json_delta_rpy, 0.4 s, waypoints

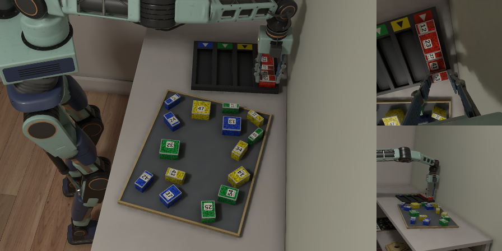R 670 -195 59, 0 0 -100, 95 -30 0, 49. Base. Camera 113 -1249 1288, 17 59 -79, 97 -25 2

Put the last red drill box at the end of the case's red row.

{"arm": {"position": {"x": 0.0, "y": 1.4, "z": -14.2}, "rotation": {"roll": 0.0, "pitch": -0.1, "yaw": -0.2}, "grip": 0.31}, "base": {"forward": 0.0, "left": 0.1, "turn_left": 0.0}}
